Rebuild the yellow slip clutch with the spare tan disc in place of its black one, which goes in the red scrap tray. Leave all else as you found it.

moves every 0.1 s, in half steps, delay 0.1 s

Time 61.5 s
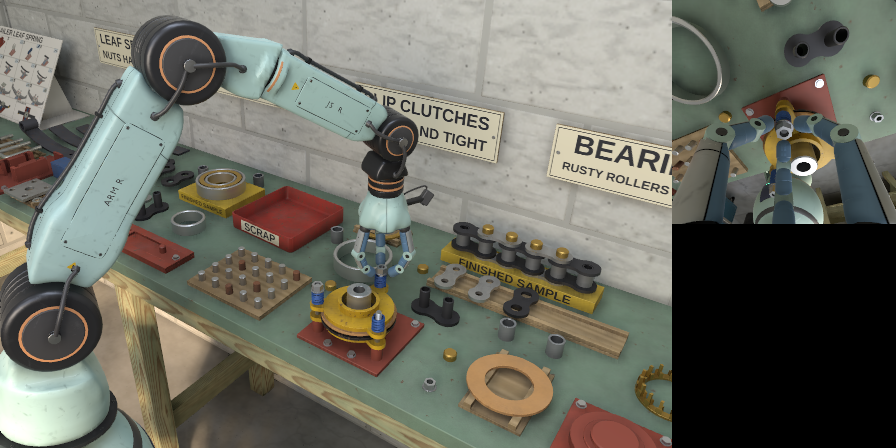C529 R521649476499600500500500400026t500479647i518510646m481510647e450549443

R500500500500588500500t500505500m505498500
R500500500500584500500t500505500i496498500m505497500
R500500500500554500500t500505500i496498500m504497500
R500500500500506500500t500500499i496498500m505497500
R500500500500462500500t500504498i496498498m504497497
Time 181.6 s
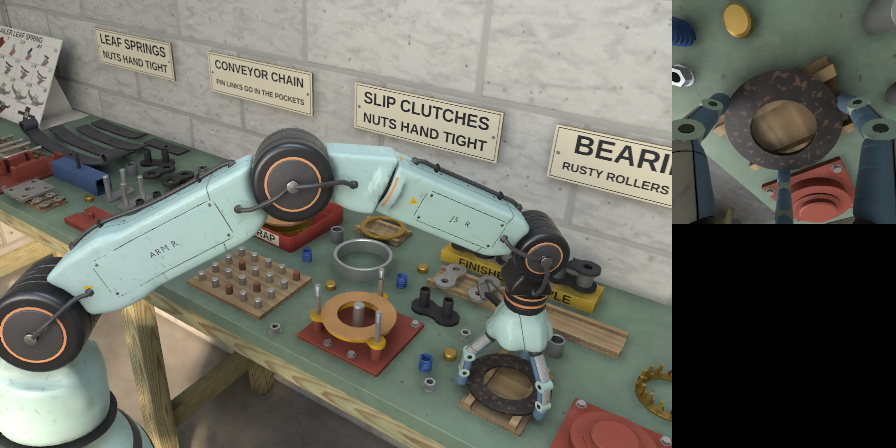C529 R569671426500600500599500490126t500427648i562535647m440535648e486580425

Rt501509501i488491502m510494501
Rt500504501i494496501m505497501
R500498500t500500501i500501500m500501500
Rt500498500i502501500m498501500
Rt500496500i503502500m496502500
R500490500t500493499i506504500m493504500
R500472500m494504500
R498460499m496503500
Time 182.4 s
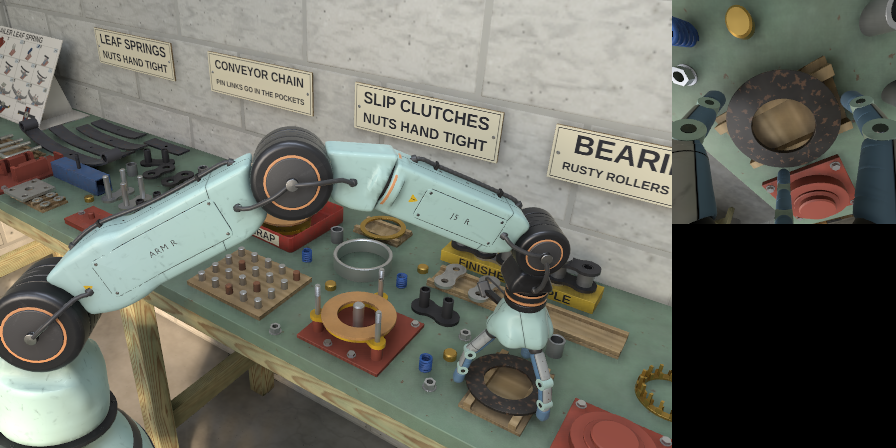C529 R569668426500600500599500490142t500419647i569539647m432539647e486579425

R498456499i501501500
R500466500
R500486500
Rm500500499
hold
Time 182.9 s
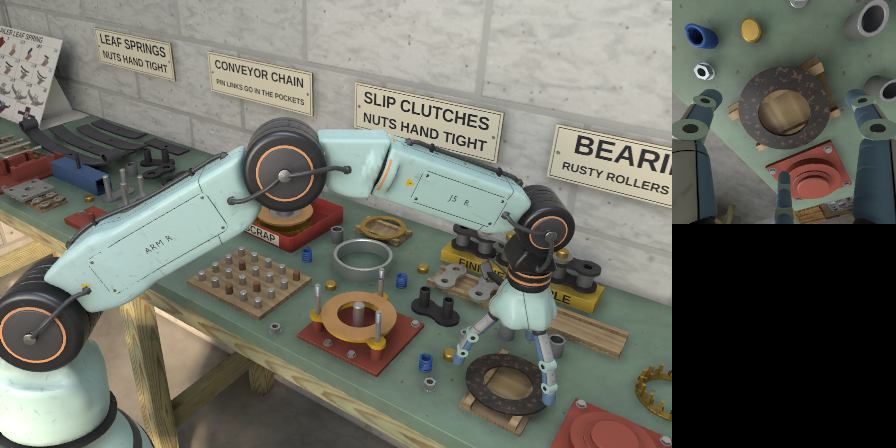C529 R569661426500600500599500490142t500419647i570540647m431540647e484576425

R500500500
R500490500500498500500t500512500i490494500m509495500
R500474500500494500500m511494500
R499448502500488500500t500510500i491495500m510494500
R499420502500482500500t500507500i491495500m509494500
R489420515500478500500t500505500i491495500m510494500
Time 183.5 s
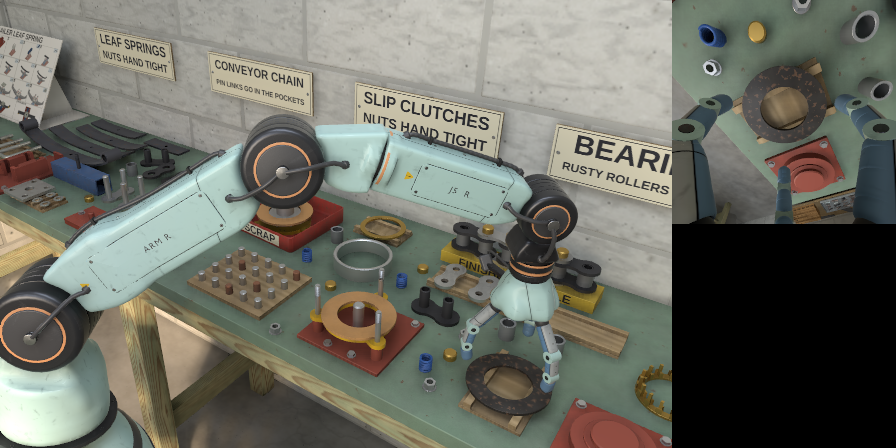C529 R569655426500600500600500495122t500431647i560534647m441534647e483575425

R473442538500476500500t500505500i491495500m510494500
R454470565500476500500t500506500i491495500m510494500
R439490587500474500500t500508500i491495500m510494500
R429498599499472502500t500508500i491495500m510494500
R427500605499472502500t500508500i490495500m510494500
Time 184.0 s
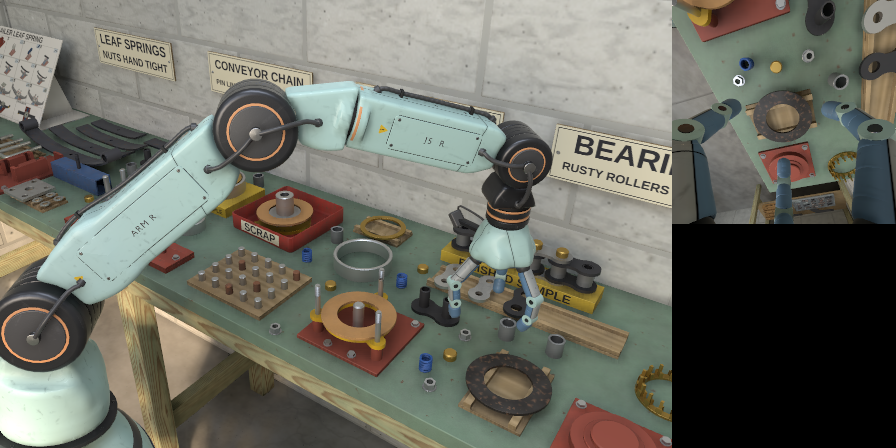C529 R558642442501600500598499520090t500442647i545526647m457524647e470561433

R427500605500472500500t500508500i490494500m511494500
R428500601500472500500t500509500i489494500m505498500
R427500603502472501500t500510500i495497500m505497500
R427500603501472503500t500512500i496497500
R427500603499472502500t500501499i497498499m503498499
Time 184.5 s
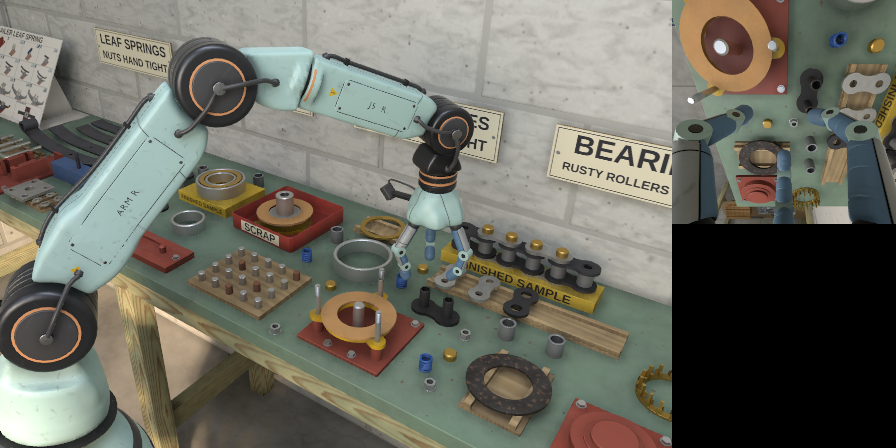C529 R539642468501600500590499543064t500454647i533519647m467519647e459554441

R430500602500472500500t500504499i492495498m507496498
R427500603502472501500i497499499m502499499
R430500602502472501500t500507499i495498499m505497499
R430500602501472503500t500504500i503502501m497502501
R427500603501472503500t500501500i500499500m500500501
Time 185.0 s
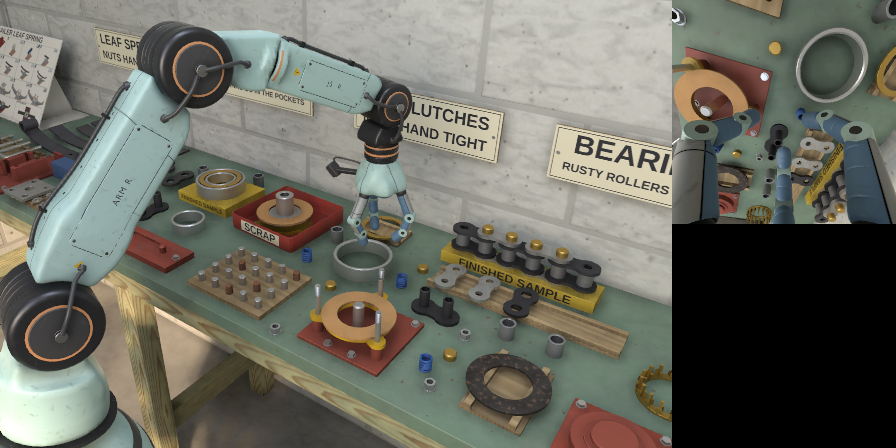C529 R517642499501600500574500567049t500464646i526516646m474515645e448552452

R427502603500472500500t500501501i504502501m496502501
R429500603500472500500
R430500602502472501500
R430500602502472501500
R428500601502472501500
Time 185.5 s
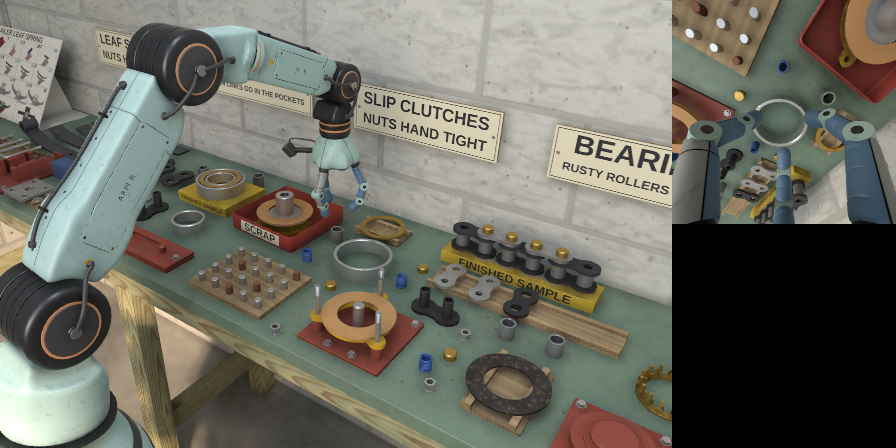C529 R499642524501600499555500583053t500465647i530517647m470517646e444555461

R427500603502472501500
R430500602499474502500
R429500605499472502500
R437514591502472501500
R451534568502474501500
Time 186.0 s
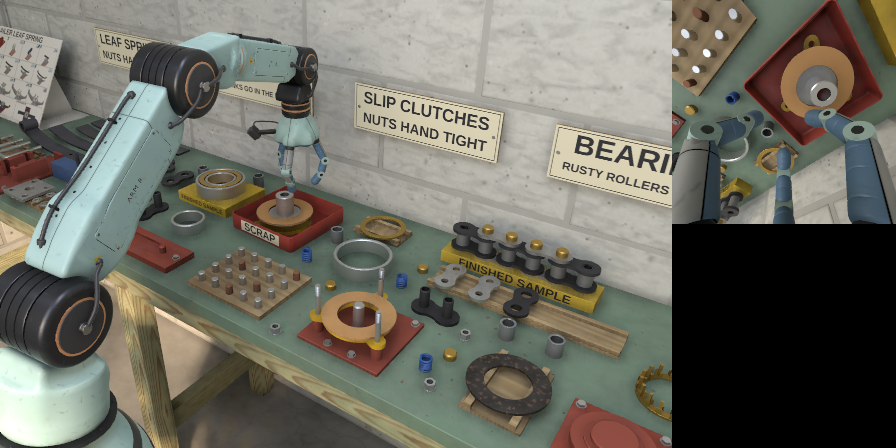C529 R479642553500600499531501595053t500465647i530517647m470517647e439566476

R469544545502478501500
R488546519502486501500
R499532504
R500514500
R500504500
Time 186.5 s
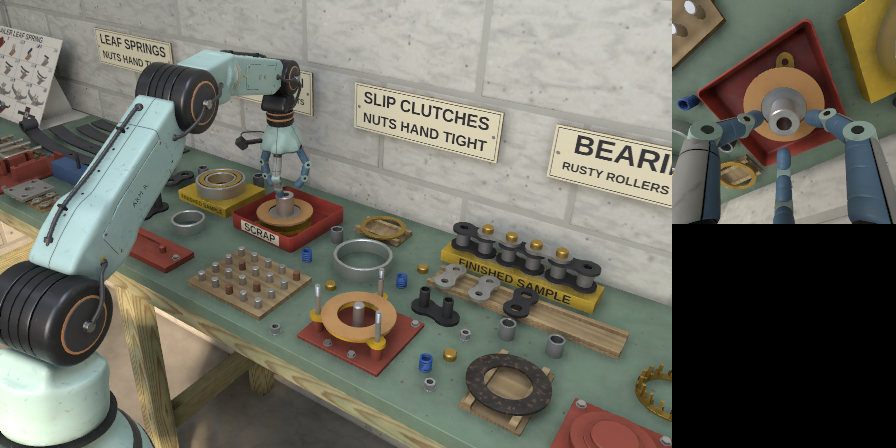C529 R471652563500600500515500599053t500465647i530517647m470517647e438575484

hold
hold
R503512499
R502526501
R500538500
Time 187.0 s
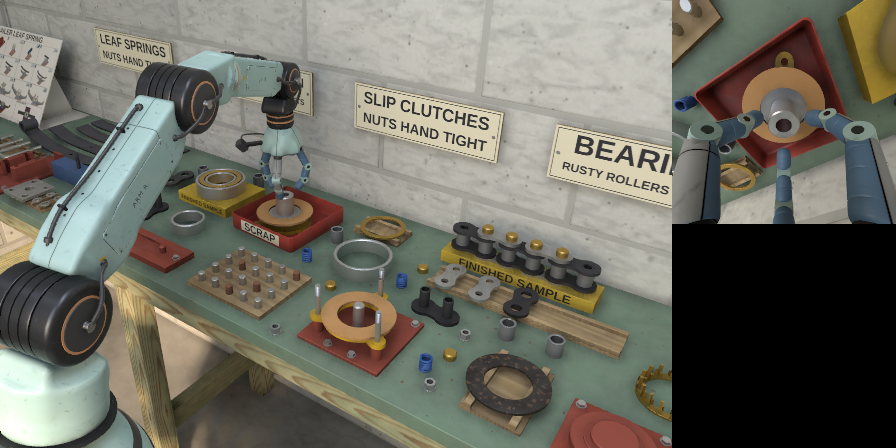C529 R472654563500600500516500599053t500465647i530517647m470517647e438575484

R500544500
R500536500
R500524500
hold
R500502500
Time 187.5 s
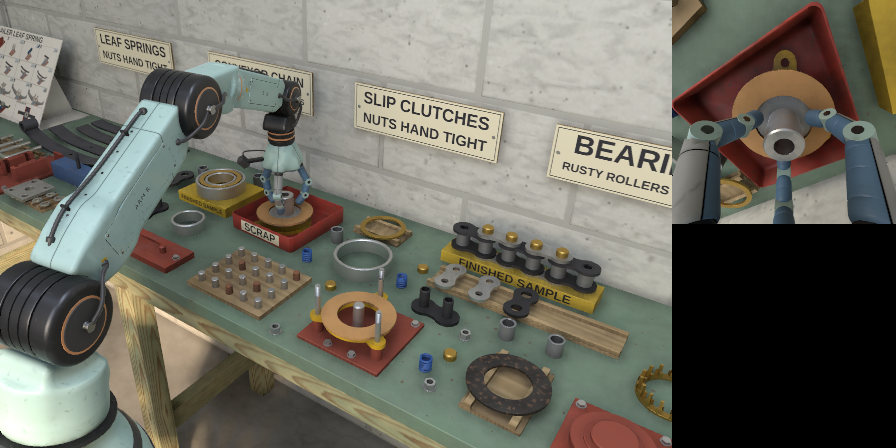C529 R472663563500600500516500599053t500465647i530517647m470517647e438577486

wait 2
Rt500506500i495497500m504498500
hold
Rt500506500i495497500m504498500
Rt500506500i495497500m504498500
Rt500506500i495497500m504498500
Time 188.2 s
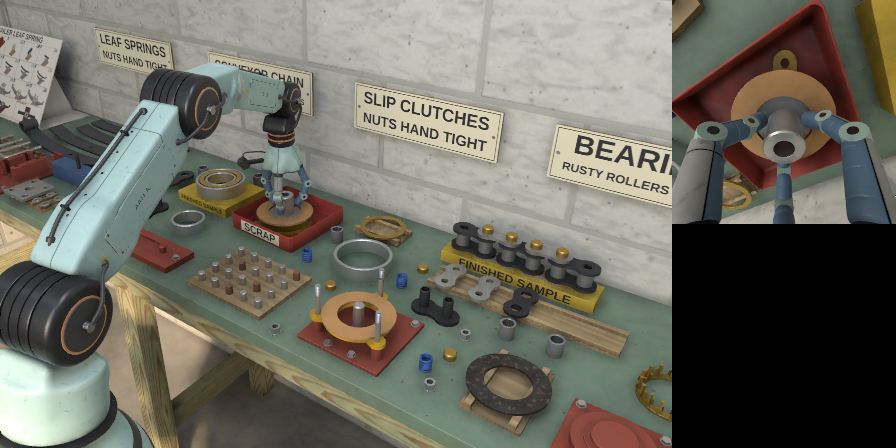C529 R472663563500600500516500599043t500471647i526515647m473515646e438577486

Rt500501500i495497500m504498500
Rt500507497i492496497m507496497
Rt500520491i477487487m523486488
Rt500531483i465480475m535479476
Rt500534480i462478470m539477471
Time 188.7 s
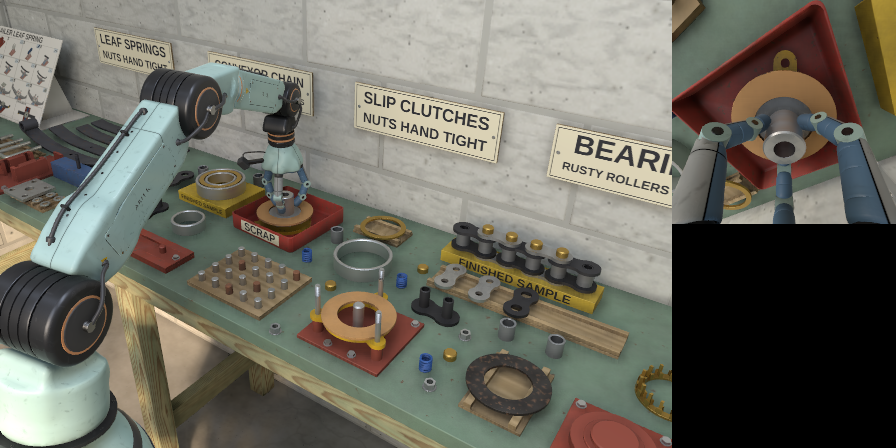C529 R472663563500600500516500599035t500475646i522513646m476514646e438577486

Rt500532481
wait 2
Ri463477471
R500492500
R500480500
R500460500
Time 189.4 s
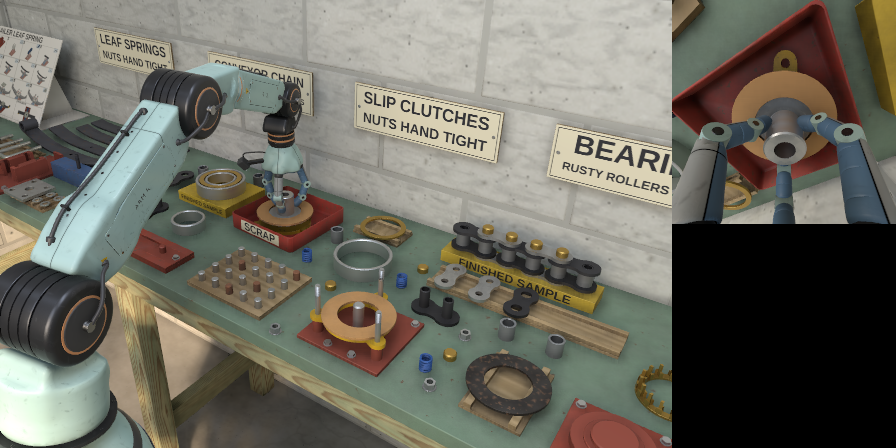C529 R472663563500600500516500599034t500477646i521513646m477514646e438577485

R500440500
R501418498500504500500
R501404496500508500500
R505408485500510500500
R512432464500510500500
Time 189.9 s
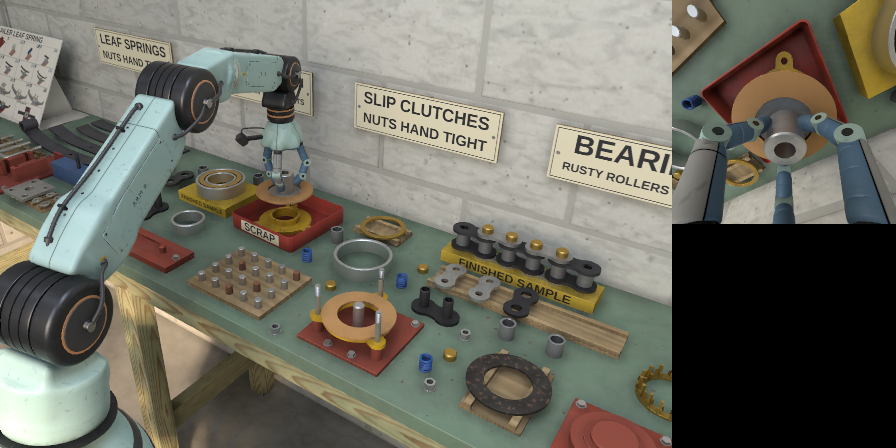C529 R472647563500600500519500598034t500476646i521513646m477514646e437573483

R523454436500512500500
R534476408500512500500
R541490391500512500500
R544494382500512500500
R545496378498514499500
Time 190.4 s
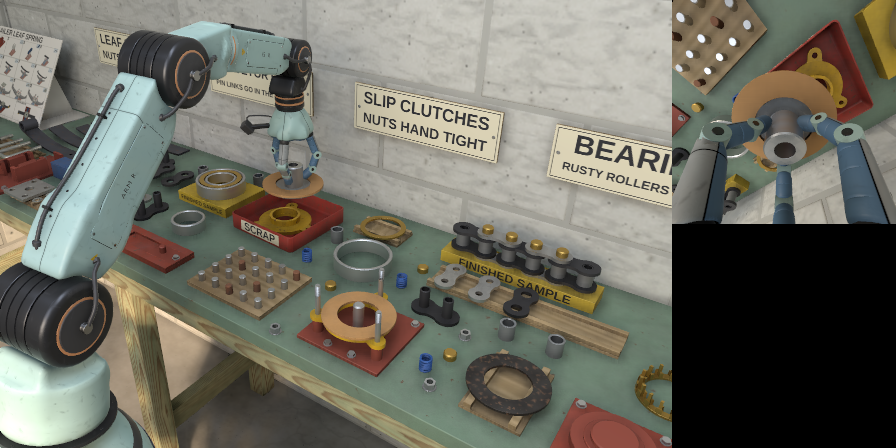C529 R480637541500600501530500595034t500477646i521513646m477514646e437554464

R545494378498514499500
R546494376498514499500
R543494377498514499500
R545494378498514499500
R545494380498514499500t500531482i464476471m539478471
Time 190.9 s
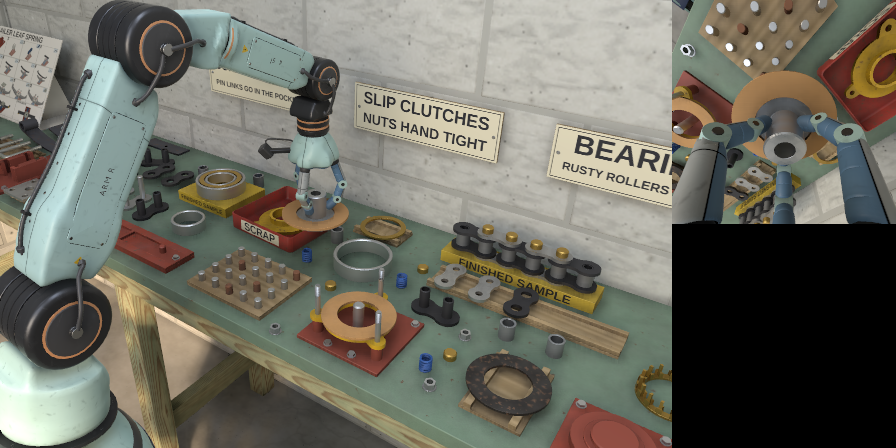C529 R492638510500600500542500591034t500476646i521513646m477514646e436545449

R545494378498514499500
R545494380498512499500
R543494384498512499500
R542494389498512499500
R535496410498512499500
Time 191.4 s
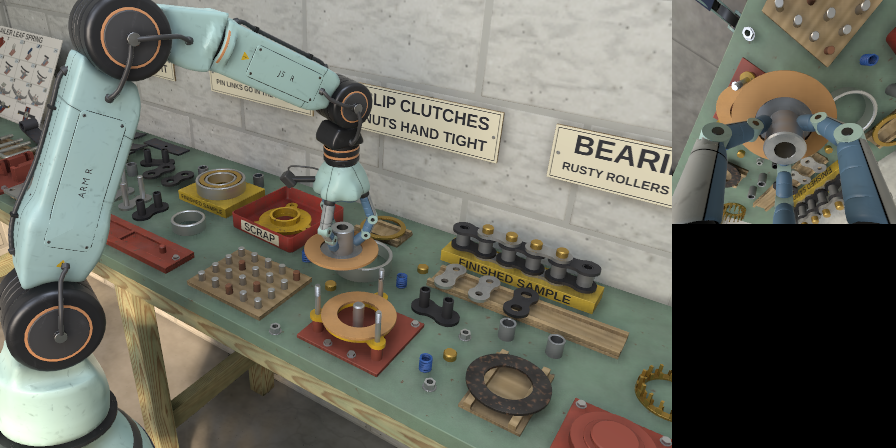C529 R505637477500600500553500585034t500476646i521512646m477514646e434540438

R528500433500510500500
R517508459
R505516483498502499500
R501514496
R500504500
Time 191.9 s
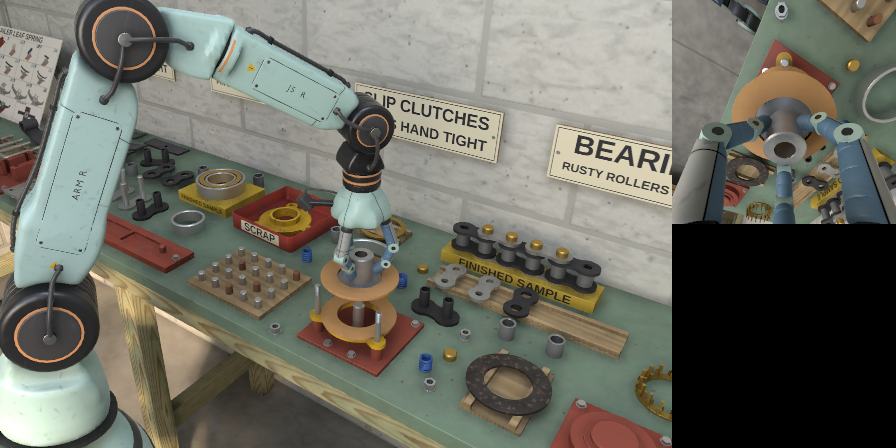C529 R511640461500600500559500581034t500476646i521512646m477514646e436539435

hold
hold
hold
hold
R497498501
R497504501
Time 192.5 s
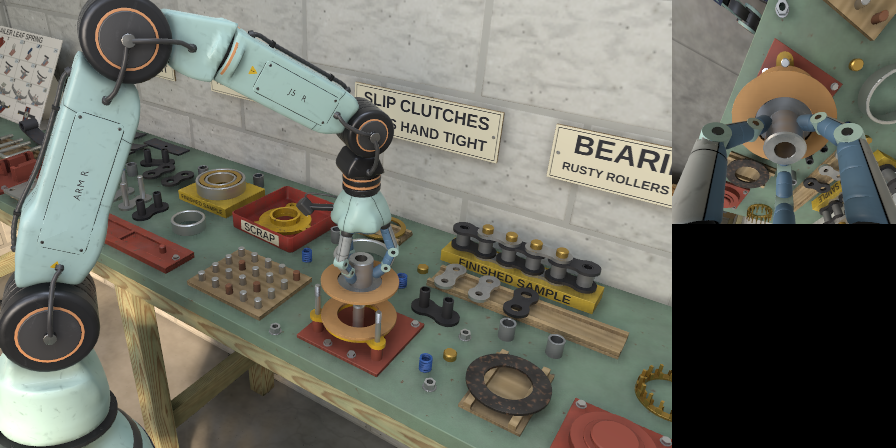C529 R511641461500600500559500581034t500476646i521512646m477514646e437540435

R500510500
R500512500
R500512500
R498516499
R498522499
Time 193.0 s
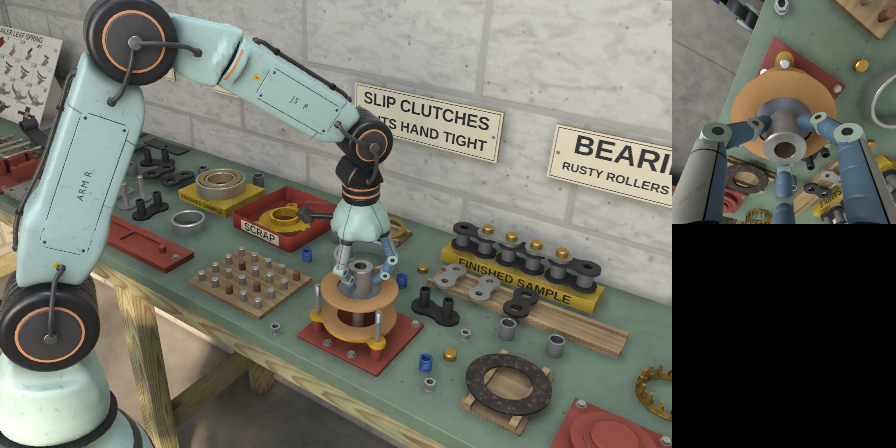C529 R511646461500600500559500581034t500476646i521512646m477514646e438541436

R500526500
R500528500
R498526499
R498526499
R500520500
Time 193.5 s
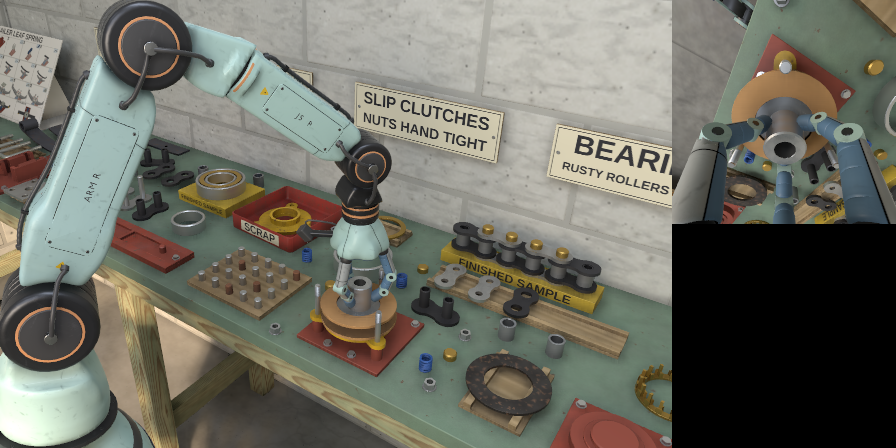C529 R510654461500600500559500581034t500476646i521512646m477514646e442542437

R500512500
hold
R500498500
R500498500
hold
R500502500t500524488i470481480m531482480
Rt500509497i489493495m512493495
R500500500t500499500i501500500m499500500
Rt500497500i502501500m498502500
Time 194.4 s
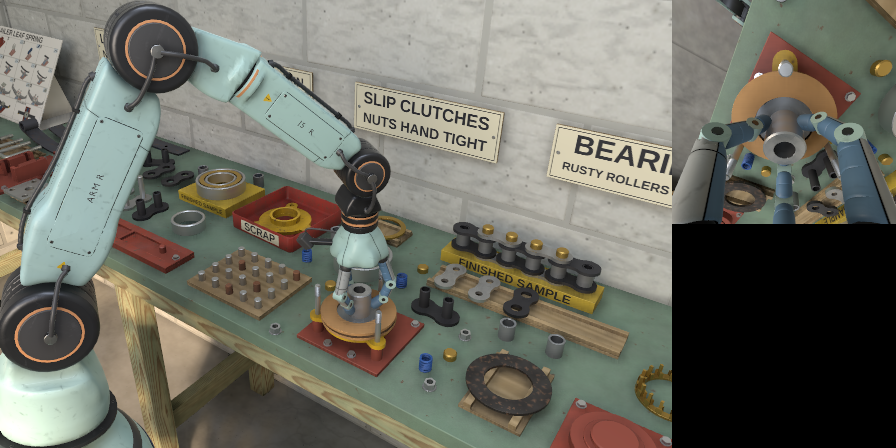C529 R511657461500600500559500581036t500475646i522513646m476514646e443543438

Rt500496500i504502500m496502500
Rt500483500i515509500m486508500
R500498500t500477500i520512500m481511500
R500482500t500483500i515509500m486508500
R500462500
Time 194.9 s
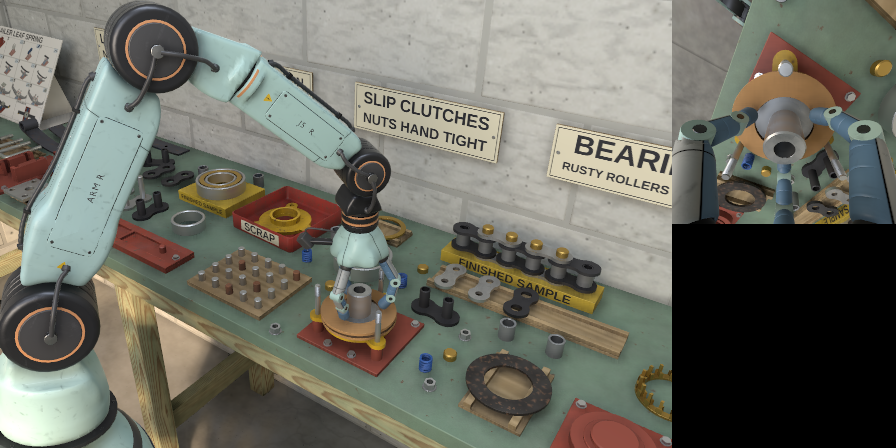C529 R511657461500600500559500581074t500455647i539522647m461523647e443543438

R497440501m498501500
R495430509500498500500
R487446536500494500500
R475474565500490500500
R466492594500488500500
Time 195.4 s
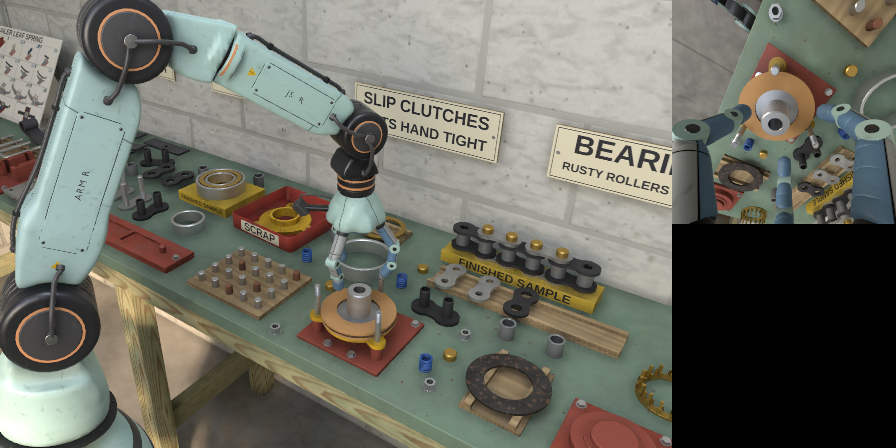C529 R508643466501600500556500583082t500451647i543525647m457525646e437540436

R458498613500488500500
R456500618500488500500
R456500618501488503500
R455502620501486503500
R455502622502486501500
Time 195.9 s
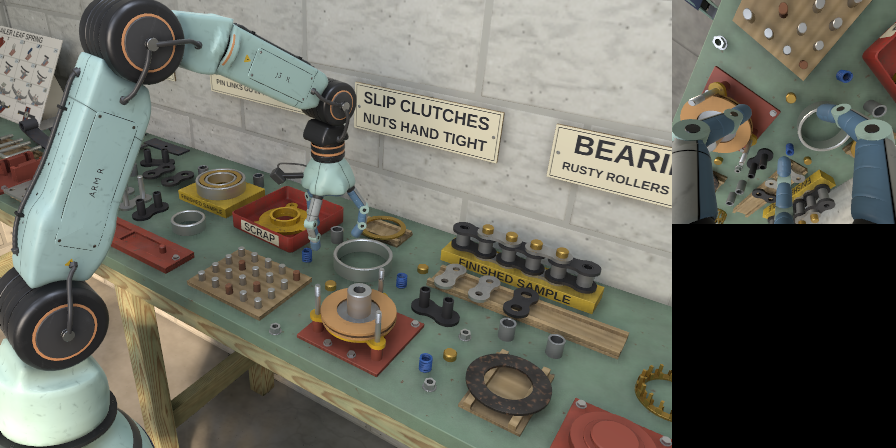C529 R497642497500600499546501589082t500451647i543525647m457525646e436543444

R457500621502488501500
R455500620502488501500
R456500618502486501500
R456500618502486501500
R455502620502488501500
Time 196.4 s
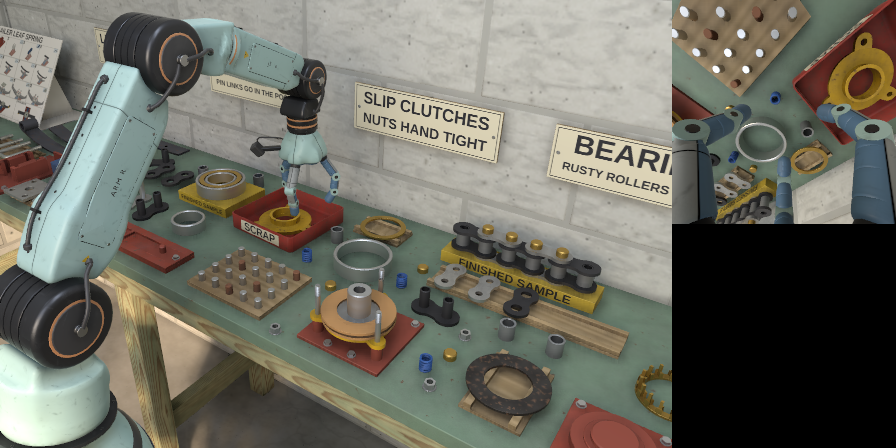C529 R484642530500600499534501594082t500451647i543525647m457525646e438551460

R457504621502488501500
R460520613502486501500
R463542602502484501500
R476572570503484499500
R488594538503486499500
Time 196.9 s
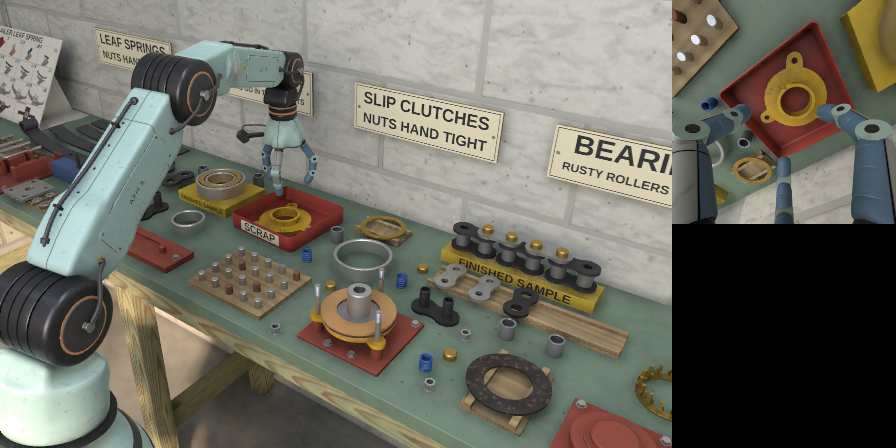C529 R473649560500600499522501598082t500451647i543525647m457525646e438570480

R496580513502492501500
R499554502
R501528498
hold
hold
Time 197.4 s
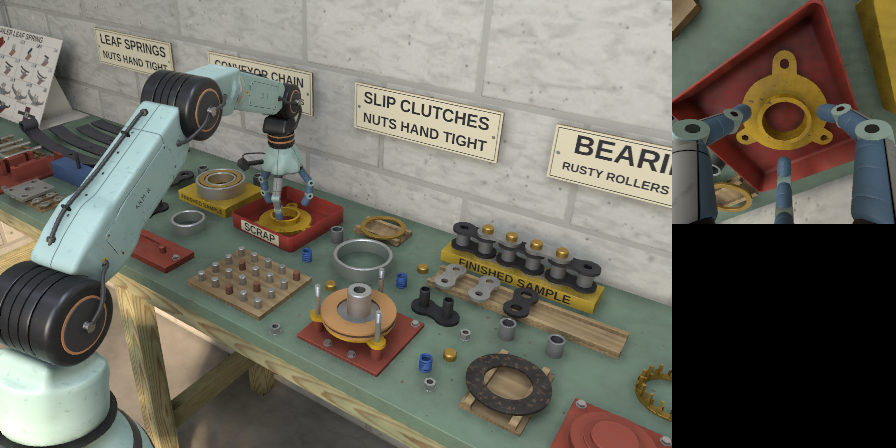C529 R471664563500600500517500599082t500451647i543525647m457525646e438578486

hold
hold
R502516501
R502530501500498500500
R500532500
R500526500
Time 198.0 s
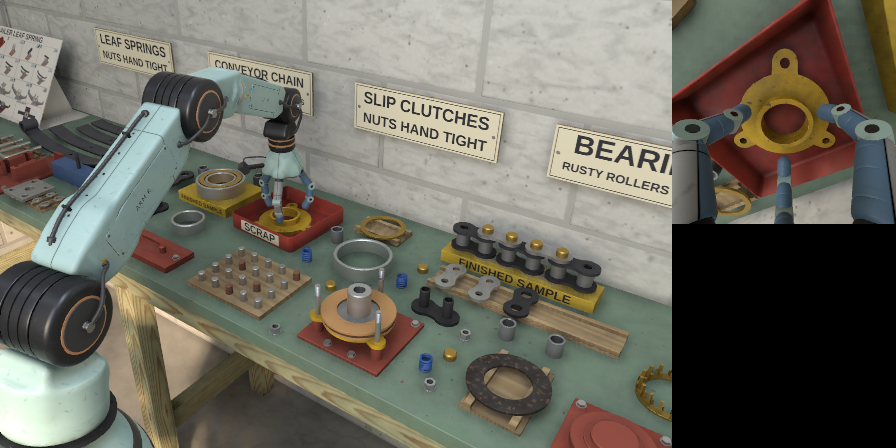C529 R472668563500600500516500599082t500451647i543525647m457525646e439580487

R500516500
hold
hold
Rt500505500i496498500m504497500
hold
